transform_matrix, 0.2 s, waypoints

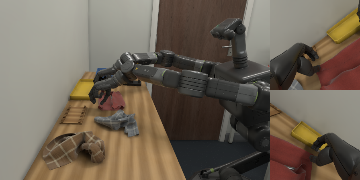R 790 -207 838, 24 1 -97, 97 -3 24, 20, tips 15 29 124, 24 64 125, 6 64 125, -10 40 66, -22 39 59. L 787 -1 838, 25 -3 -97, -97 3 -25, 20, tips 15 -29 124, 24 -64 125, 6 -65 126, -10 -40 66, -21 -39 60. Base. Camera 710 984 1231, -9 -94 -32, -100 8 6
right matrix: 0.029 0.970 0.240 0.790 0.999 -0.032 0.008 -0.207 0.016 0.240 -0.971 0.838; gripper: 0.020; thumb: 0.015 0.029 0.124; index: 0.024 0.064 0.125; middle: 0.006 0.064 0.125; ring: -0.010 0.040 0.066; little: -0.022 0.039 0.059
left matrix: -0.033 -0.969 0.246 0.787 -0.999 0.027 -0.027 -0.001 0.020 -0.246 -0.969 0.838; gripper: 0.020; thumb: 0.015 -0.029 0.124; index: 0.024 -0.064 0.125; middle: 0.006 -0.065 0.126; ring: -0.010 -0.040 0.066; little: -0.021 -0.039 0.060
base: 0.000 0.000 0.000

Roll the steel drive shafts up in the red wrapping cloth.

right matrix: 0.024 0.971 0.239 0.795 0.999 -0.029 0.018 -0.206 0.024 0.238 -0.971 0.825; ring: -0.010 0.040 0.065; little: -0.022 0.040 0.059
left matrix: -0.028 -0.969 0.247 0.791 -0.999 0.019 -0.039 -0.001 0.033 -0.248 -0.968 0.825; index: 0.024 -0.065 0.125; ring: -0.010 -0.041 0.065
